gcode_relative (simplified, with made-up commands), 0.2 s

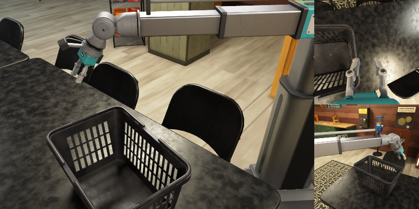R 91 -1022 1149, 3 -55 -83, -83 -48 28, 28. Camera 900 -800 1578, -83 4 -56, 5 100 0

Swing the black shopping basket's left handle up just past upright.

G91 G1 X-0.1 Y0.7 Z-20.8
